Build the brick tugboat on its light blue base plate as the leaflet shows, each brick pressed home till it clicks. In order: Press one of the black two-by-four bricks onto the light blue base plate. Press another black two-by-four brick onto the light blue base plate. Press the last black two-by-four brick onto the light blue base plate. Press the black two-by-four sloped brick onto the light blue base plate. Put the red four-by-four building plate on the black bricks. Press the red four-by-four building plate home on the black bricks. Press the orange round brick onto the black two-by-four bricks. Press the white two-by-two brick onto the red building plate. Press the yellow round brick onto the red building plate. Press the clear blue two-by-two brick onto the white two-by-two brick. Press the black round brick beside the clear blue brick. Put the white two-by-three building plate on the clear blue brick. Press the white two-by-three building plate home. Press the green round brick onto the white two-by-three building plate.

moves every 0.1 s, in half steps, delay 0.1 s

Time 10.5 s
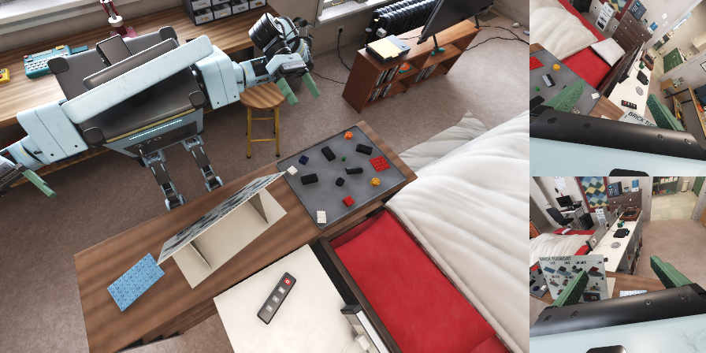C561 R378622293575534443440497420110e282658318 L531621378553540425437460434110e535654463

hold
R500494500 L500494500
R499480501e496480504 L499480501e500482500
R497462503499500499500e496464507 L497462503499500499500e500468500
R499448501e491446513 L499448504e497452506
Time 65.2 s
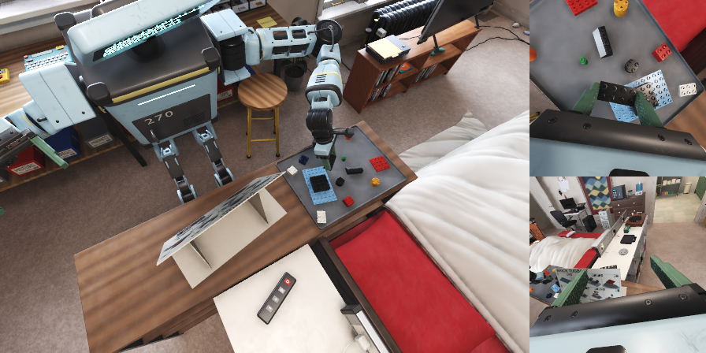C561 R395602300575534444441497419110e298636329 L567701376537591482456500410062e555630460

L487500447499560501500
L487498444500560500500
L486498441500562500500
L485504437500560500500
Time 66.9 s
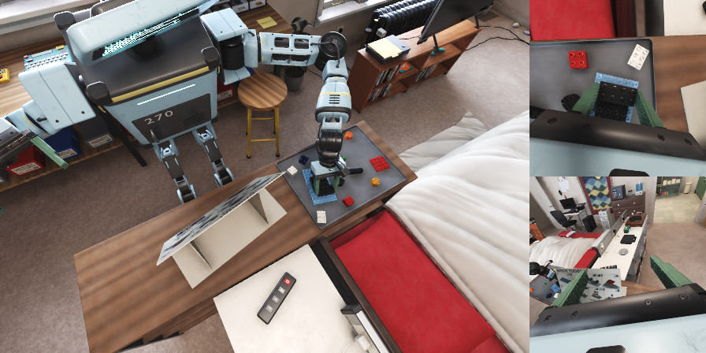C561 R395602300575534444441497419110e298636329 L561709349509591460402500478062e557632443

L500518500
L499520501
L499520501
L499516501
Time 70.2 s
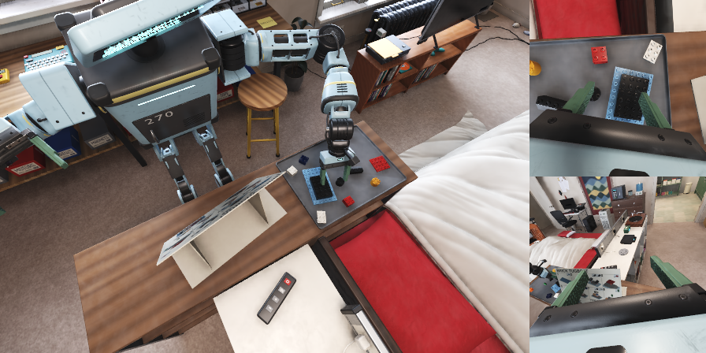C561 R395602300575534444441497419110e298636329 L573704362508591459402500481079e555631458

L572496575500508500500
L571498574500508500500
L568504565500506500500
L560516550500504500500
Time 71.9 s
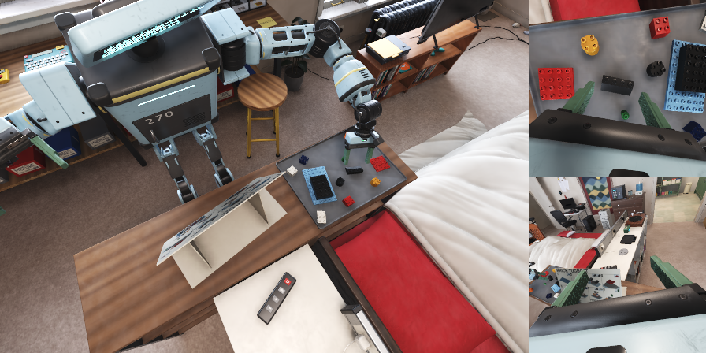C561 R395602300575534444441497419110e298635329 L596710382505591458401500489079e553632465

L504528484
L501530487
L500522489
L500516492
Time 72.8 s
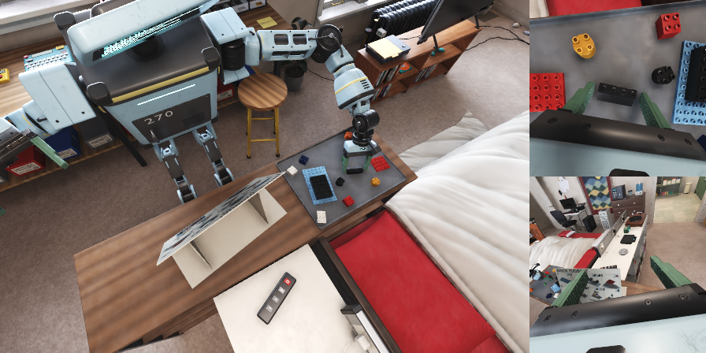C561 R395602300575534444441497419110e298636329 L597718378505591458401500488079e555634458

L500500500500500500460
L500500500500500500460
L500500500500500500460
L500496500500500500490
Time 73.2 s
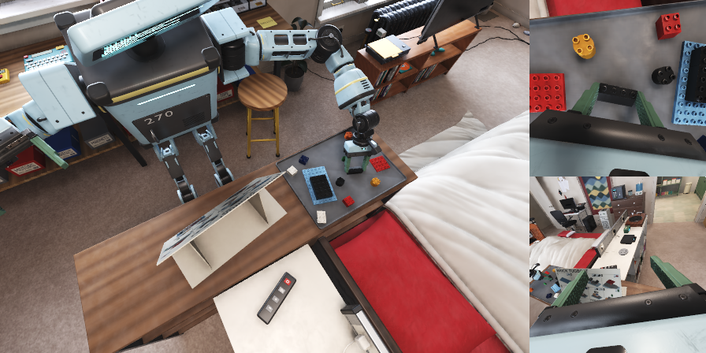C561 R395602300575534444441497419110e298636329 L597718378505591458401500488062e555634458

L500478500500500500490
L496456499500498500490
L480436498
L460428496500496500500
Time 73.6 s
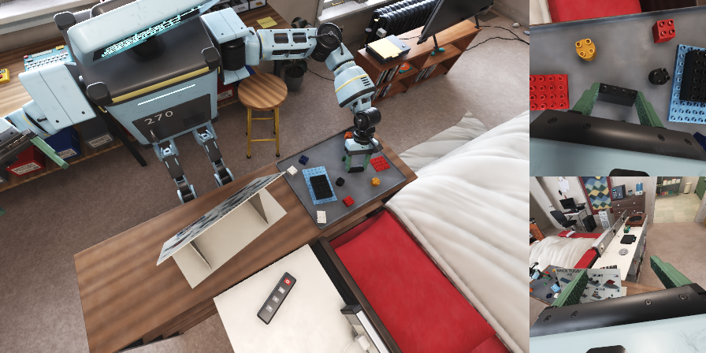C561 R395602300575534444441497419110e298636329 L596712378505591458401500487062e554632462

L432442491500494500500
L406464487500494500500
L395480484500494500500
L393490486501492501500
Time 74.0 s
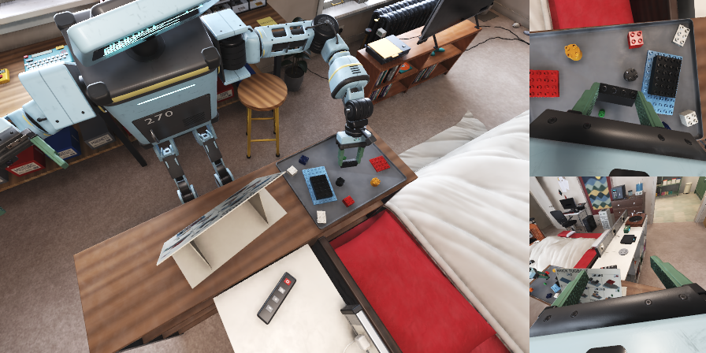C561 R395602300575534444441497419110e298636329 L580701376508591458401501483062e552630469

L399500488500494503500
L410508488499496501500
L436522492499496501500
L463532496
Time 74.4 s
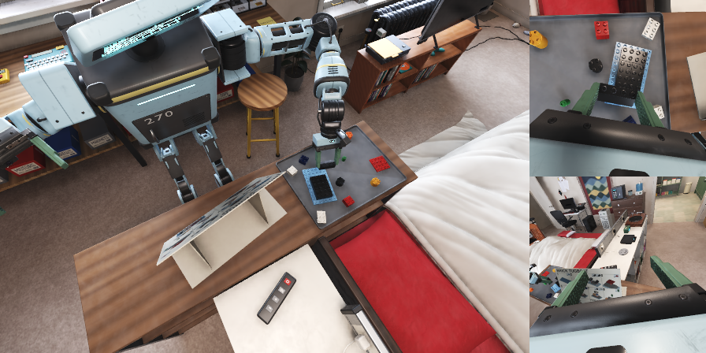C561 R395602300575534444441497419110e298636329 L559701373509590458402500479062e552631469

L486532498
L497524500
L500516500
L500508500
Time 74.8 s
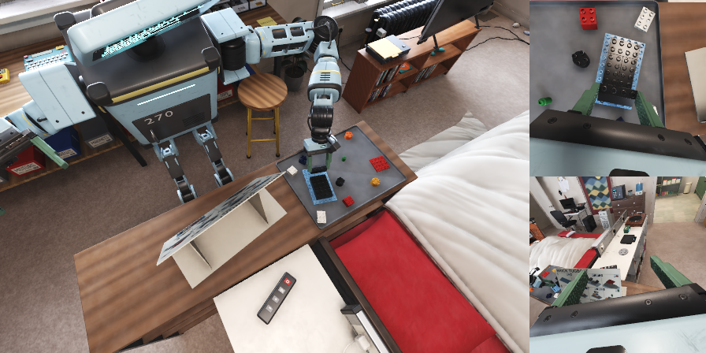C561 R395602300575534444441497419110e298636329 L556707372509591458402500478062e552631468

L500504500
hold
hold
hold
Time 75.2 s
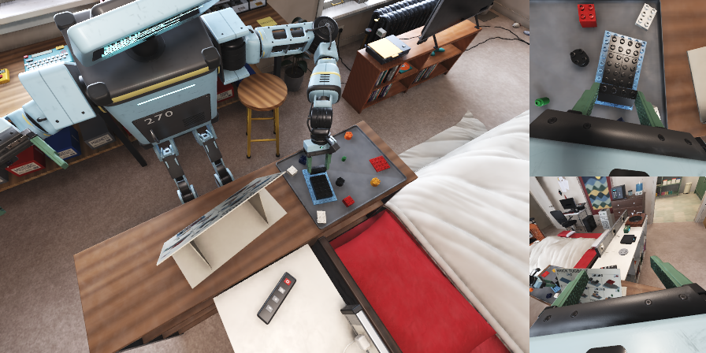C561 R395602300575534444441497419110e298636329 L556708372509591458402500478062e553632467

L501508501
L500518503501500499500
L500522503
L501520501
L501520499
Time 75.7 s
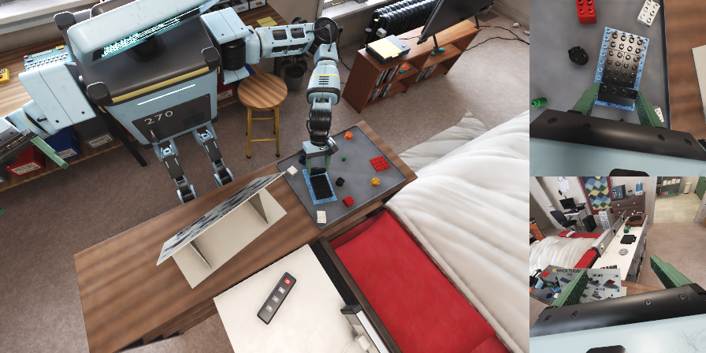C561 R395602300575534444441497419110e298636329 L556712373510591459402501478062e553633466

L500520497e504500490
L499516499e504496490
L501510499
L501516501
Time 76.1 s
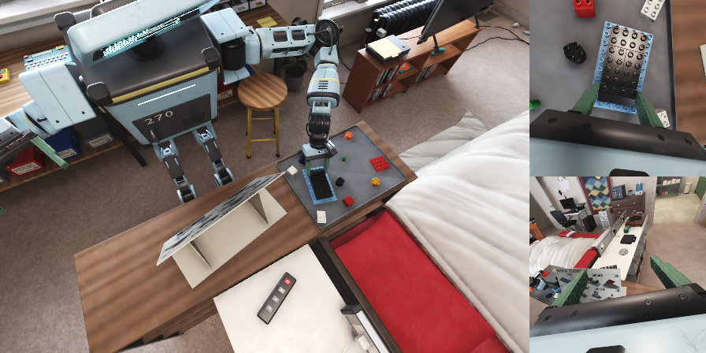C561 R395602300575534444441497419110e298636329 L556715372509591459402500479062e554632464

L499522501
L500530503497500500500
L500538503497500500500
L500536503506500503500
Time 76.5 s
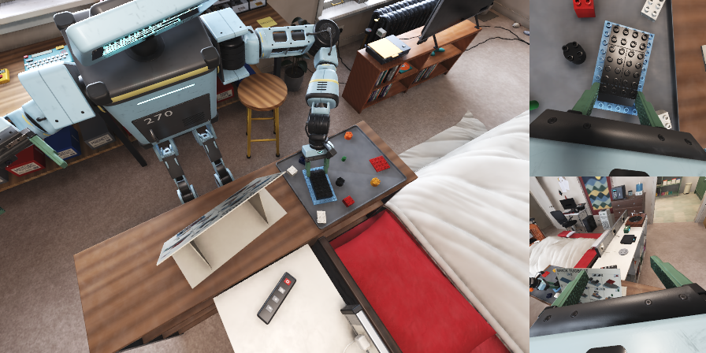C561 R395602300575534444441497419110e298636329 L556717372510589456402501478063e553633465

L500534503516500504500
L500534503511500502500
L500532503503500500500
L500524503
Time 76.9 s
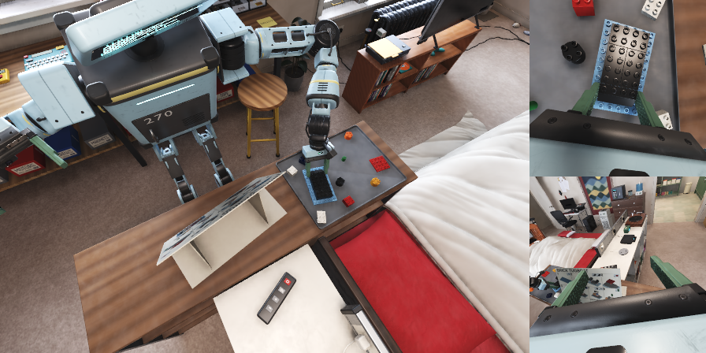C561 R395602300575534444441497419110e298636329 L556717372510590458402501479062e554633463

L500514503
L499506501
L499500501
hold
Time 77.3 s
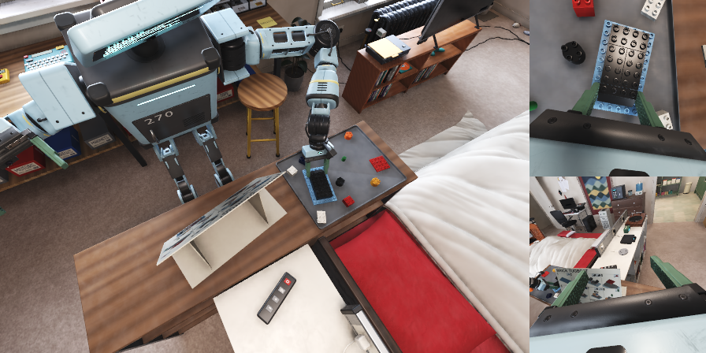C561 R395602300575534444441497419110e298636329 L556717372510590458402501479062e554633464

hold
hold
hold
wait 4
L499502501501500501517
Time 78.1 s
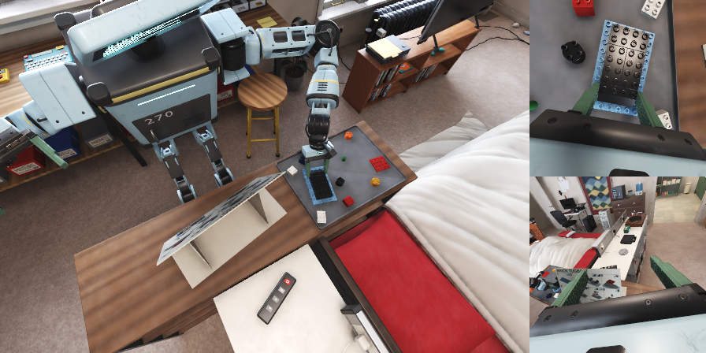C561 R395602300575534444441497419110e298636329 L556717372510590458402501479062e554633464

hold
hold
hold
L501490499
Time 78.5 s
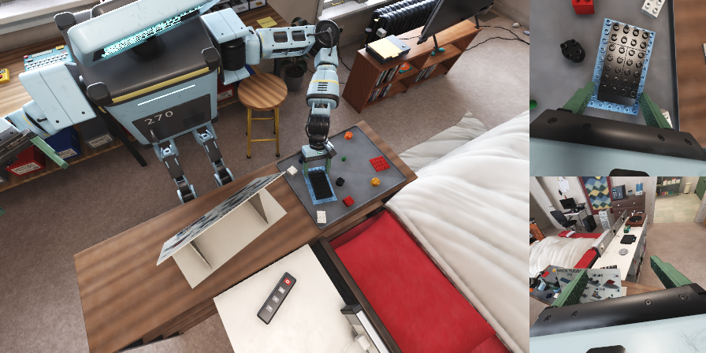C561 R395602300575534444441497419110e298636329 L556717373509591459402500479079e554633464

L503470500
L519454504500490500500
L546450510499472499500
L567462513499456499500
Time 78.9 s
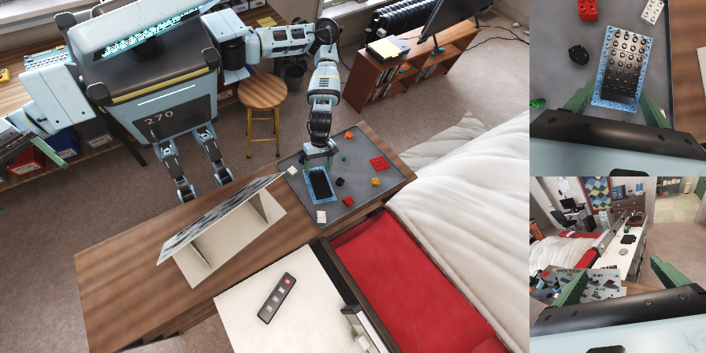C561 R395602300575534444441497419110e298636329 L558711373511591459403500476079e553632466

L578480515500446500500
L581492515500440500500
L577498514500440497500
L574498514500440497500
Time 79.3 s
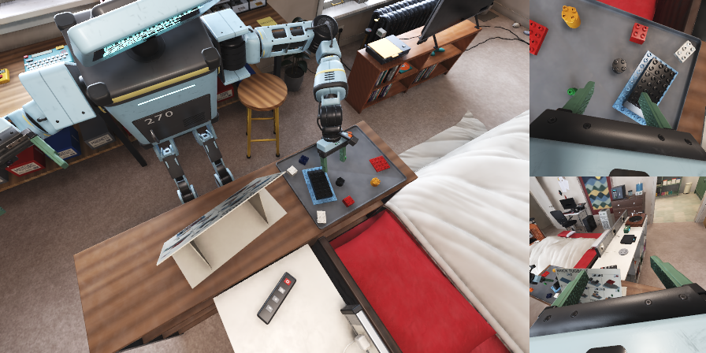C561 R395602300575534444441497419110e298636329 L576705377527590467423500436079e553631467

L571498514500440497500e510494468
L571498514500440497500
L571498514500438497500
L570500516499438499500
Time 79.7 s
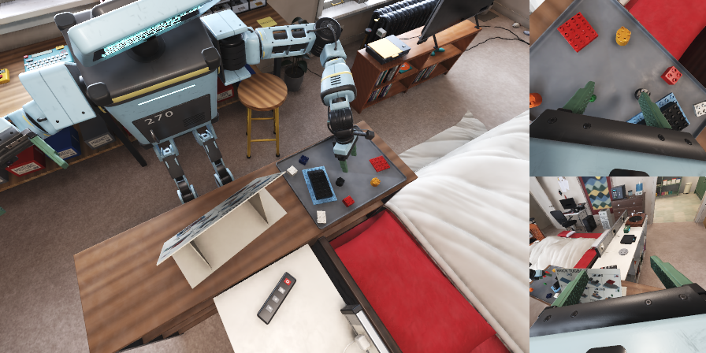C561 R395602300575534444441497419110e298636329 L592705380540590482459500409079e555630460

L571498514500440497500
L576500516501440499500
L583502517501440499500
L580510517500444497500
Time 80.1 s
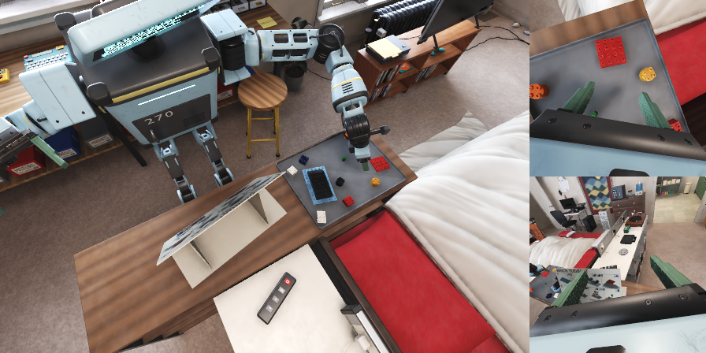C561 R395602300575534444441497419110e298636329 L608705384544590502504500400079e557631448

L573518516500454497500e502508433
L556526513501468499500
L536528509
L517526505
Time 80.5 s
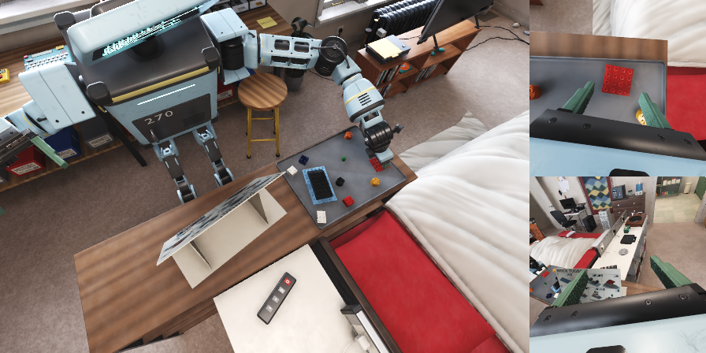C561 R395602300575534444441497419110e298636329 L621709387542589515533500406079e557633438

L507514504
L501506501499500499500
hold
L500500500
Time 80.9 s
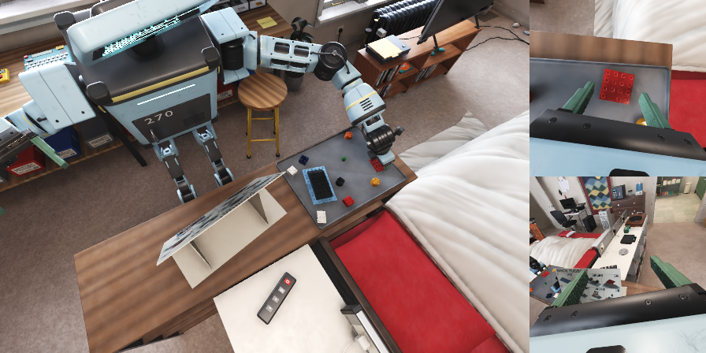C561 R395602300575534444441497419110e298636328 L623712387542589515534500406079e556635436

hold
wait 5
L507510501
L511522502
L513528504501500501500
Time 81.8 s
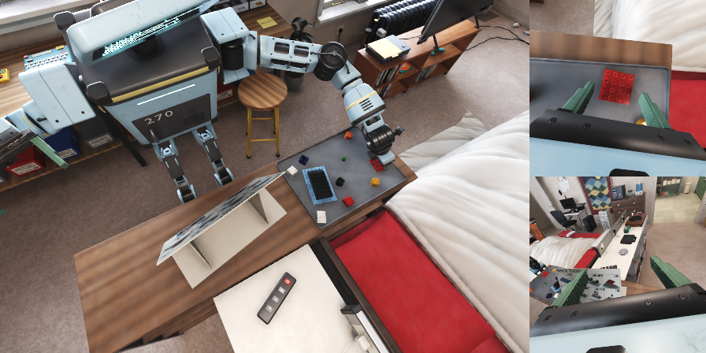C561 R395602300575534444441497419110e298636329 L624714388543589515535500406079e556636435

L513526504
L510522504
L506516503
hold
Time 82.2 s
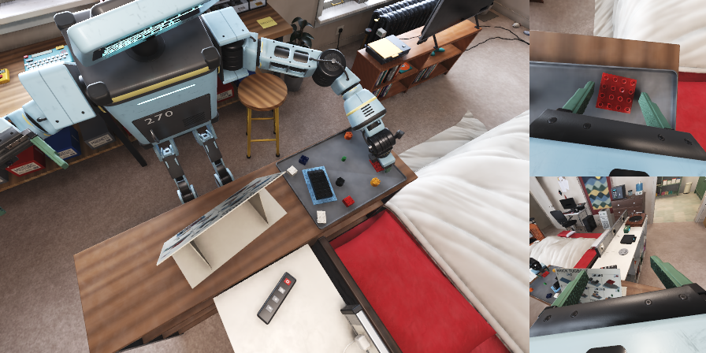C561 R395602300575534444441497419110e298636328 L626719389542589516535500406079e556639432

L501502501
hold
hold
L500500500501500499460
L500500500501500499460
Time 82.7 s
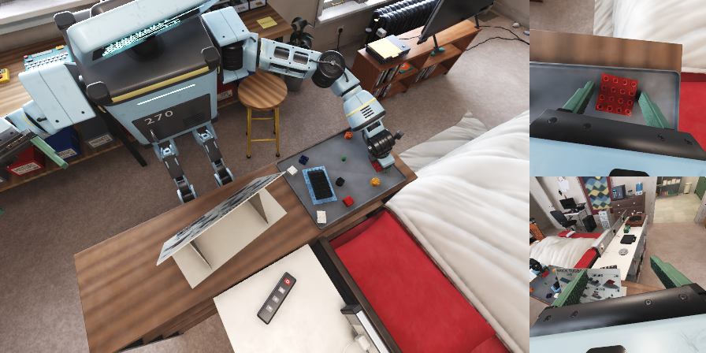C561 R395602300575534444441497419110e298636328 L627720389542589516535501406077e556640431

L501500499500500500460
L500500500500498500460
L500496500500500500490
L500480500500500500490
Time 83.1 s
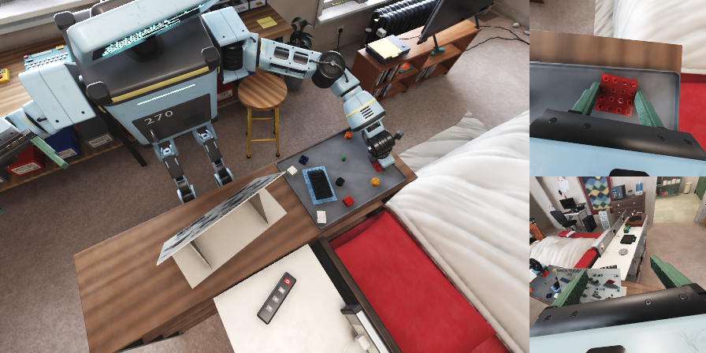C561 R395602300575534444441497419110e298636328 L627719389543589516535501406063e556639431

L497458500500502500490
L484438494500512500500
L468432487500526500500
L443446477499542501500
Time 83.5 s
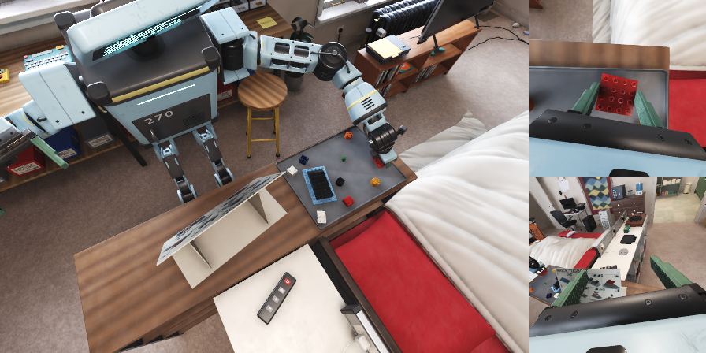C561 R395602300575534444441497419110e298636328 L625709388544589513528500404063e556635436

L421464470499554501500
L415482468500560503500
L417494466500562503500
L419498466499562501500
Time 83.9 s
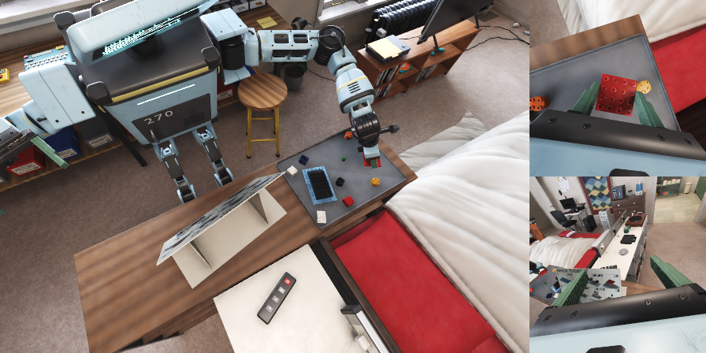C561 R395602300575534444441497419110e298636328 L608702381545589495488500401063e556631451

L422498469499562501500
L424498470500560503500
L424498470500560503500
L425496469499560501500
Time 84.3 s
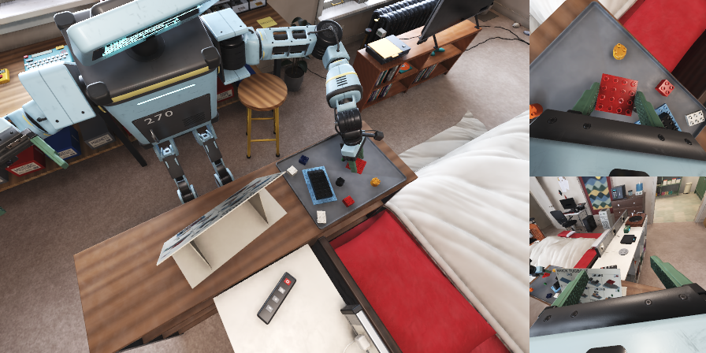C561 R395602300575534444441497419110e298636328 L589701374536589473440500420063e555631461

L422496469499560501500e499490510
L418496468500560500500e499492504
L415496465500560500500
L415504468500556503500
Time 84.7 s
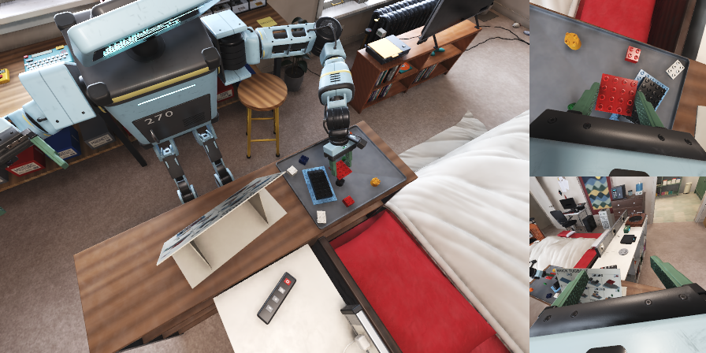C561 R395602300575534444441497419110e298636329 L572700366521589460411501454063e554630462

L420510469500548503500
L445522479500530500500
L470532488500514500500
L488530495
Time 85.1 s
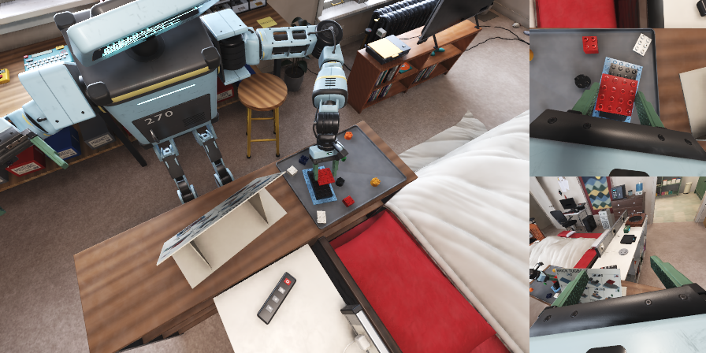C561 R395602300575534444441497419110e298636328 L559705361510589456402500478063e555631458

L497524500500502500500
L500516500
L500508500
L500504500
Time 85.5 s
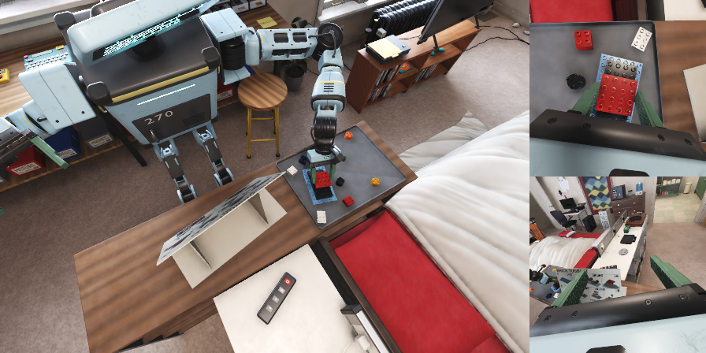C561 R395602300575534444441497419110e298636328 L559709361510589456402500479063e555632457

hold
hold
hold
L500504500
L497510500497500500500
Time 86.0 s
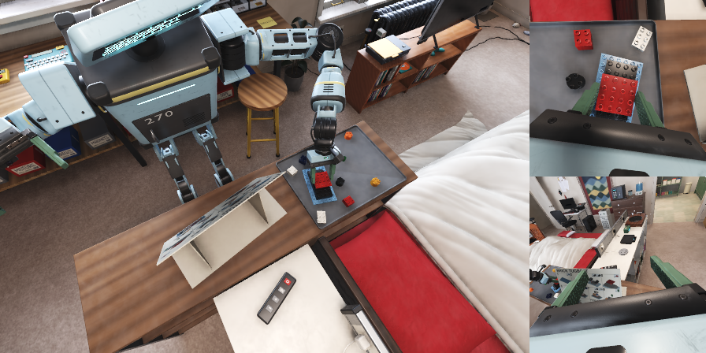C561 R395602300575534444441497419110e298636328 L559709361510589456402500479063e555632457

L497514500
L500514500
L500512500
L500512500
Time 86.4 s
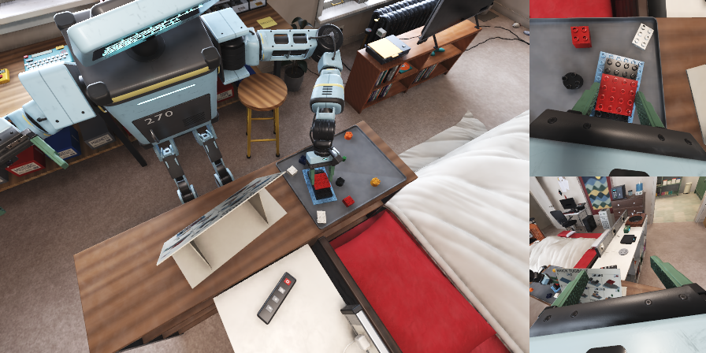C561 R395602300575534444441497419110e298636328 L559712361510589455402500479063e555633456

L500512500
L500516500
hold
hold
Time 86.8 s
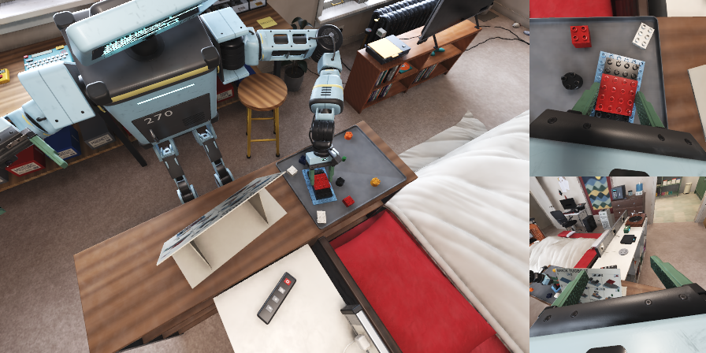C561 R395602300575534444441497419110e298636328 L559712361511588454402501479063e555633456

L500516500503500503510
L500516500503500503509
hold
hold
hold
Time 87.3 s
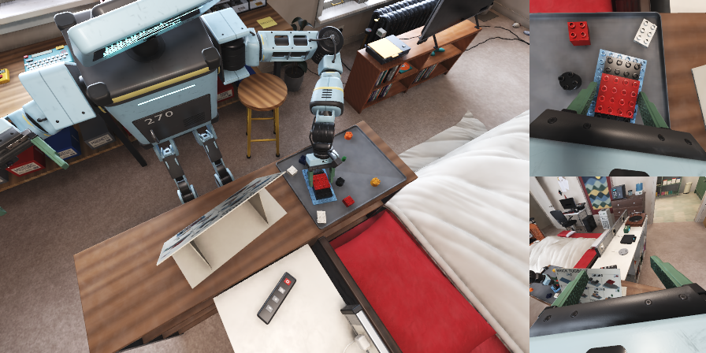C561 R396602300575535444441497419110e298636329 L559714361510589455402500479072e556633455

L500496503511500502500e504488481
L502492504526500505500
L501486501531500504500
L500488503533500506500
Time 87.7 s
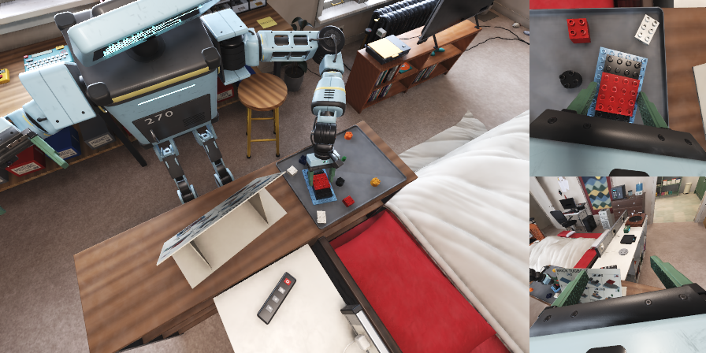C561 R395602300575534444441497419110e298636329 L559713361507594466402500479072e557631449

L501490501531500507500
L500490503531500507500
L502488504531500504500
L500488503528500505500
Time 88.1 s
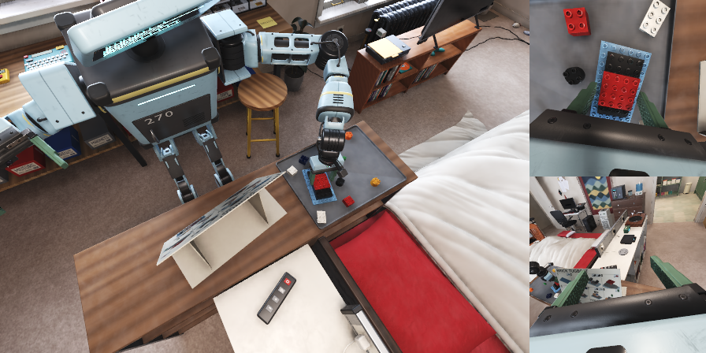C561 R395602300575534444441497419110e298636329 L558711362502599489402500479072e557629439

L499492501519500504500
L500498500
hold
hold
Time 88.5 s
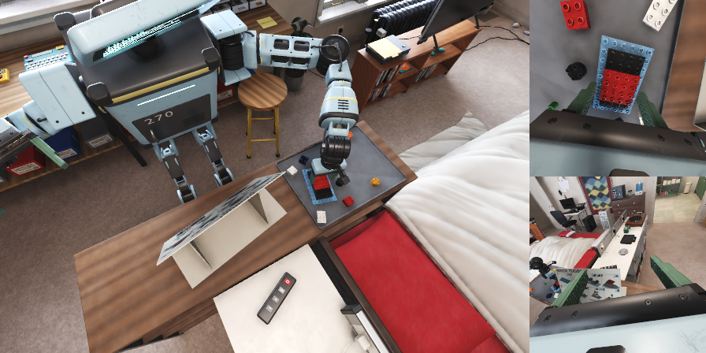C561 R395602300575534444441497419110e298636329 L558709362500600500402500479072e557628434

L500502500500500500468
hold
hold
hold
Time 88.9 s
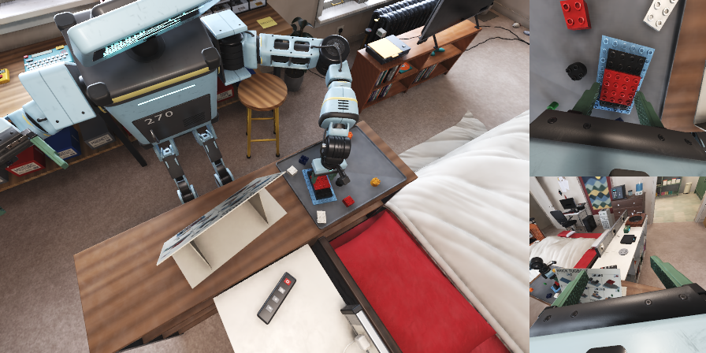C561 R395602300575534444441497419110e298636329 L558710362500600500402500479047e557629434

hold
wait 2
L499504501
L496510502
L497518500
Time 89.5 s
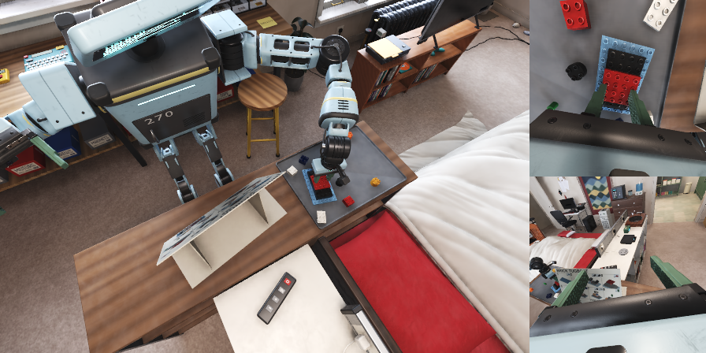C561 R395602300575534444441497419110e298636329 L558710362500600500402500479040e557629434

L500522500
L501528501
L501540501
L501548501504500501500
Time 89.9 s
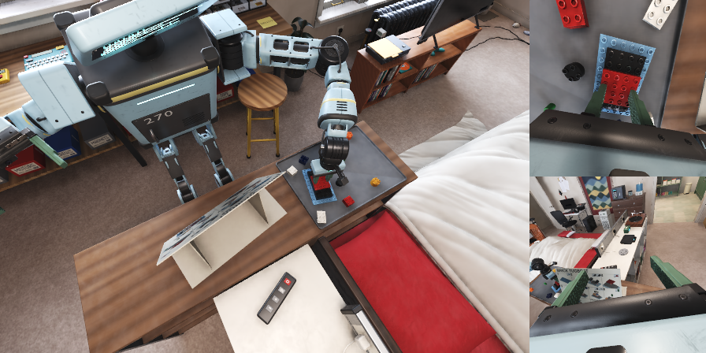C561 R395602301575534444441497419110e298636328 L558711362500600499402500479040e557630434

L501554501
R508502494 L506502497500500500500
L506500497
hold
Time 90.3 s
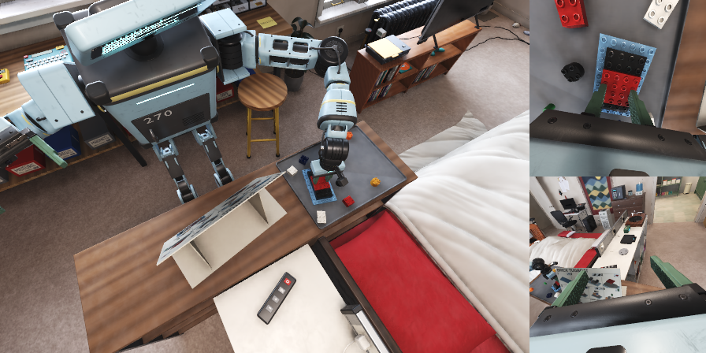C561 R395603300575535444441497419110e298636328 L558712362500600500402500479040e557630434

hold
hold
hold
hold
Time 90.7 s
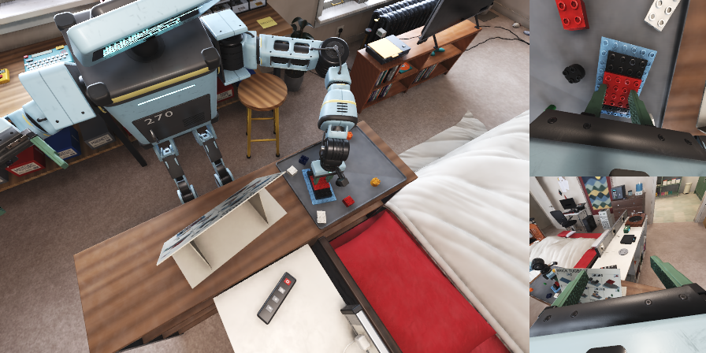C561 R395602300575534444441497419110e298636329 L558712362500600500402500479040e557630434

L501478501500500500508
L506456508
L518448533494502500500
L532458560490502499500
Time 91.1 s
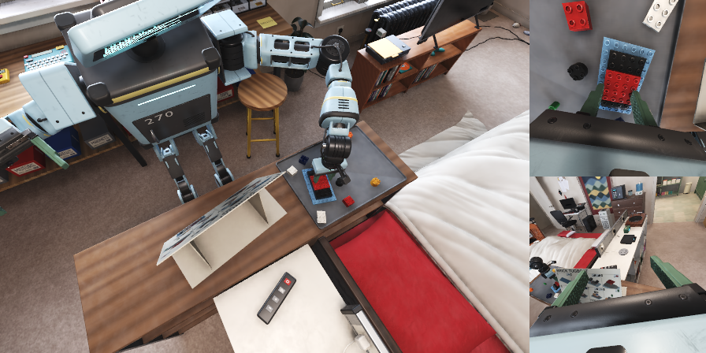C561 R395602300575534444441497419110e298636329 L559706363500600499402500479048e557628439

L544476579486502498500
L550492590486504498500
L552500594483506498500
L552502591480506498500
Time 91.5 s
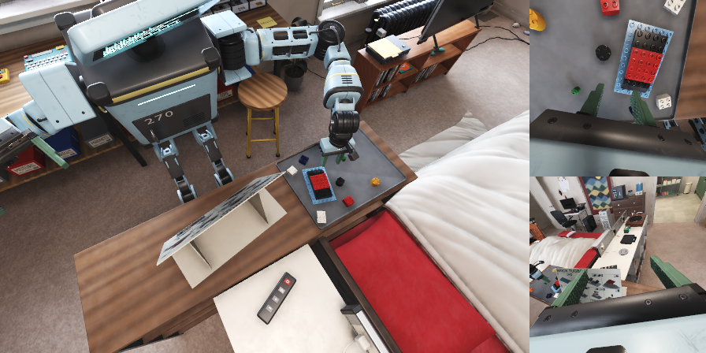C561 R395602300575534444441497419110e298636328 L569701381502599488402500482048e554629464

L552504591480506498500
L552504594480504498500
L553504593480504498500
Re499500501 L552504591483506498500e453514574
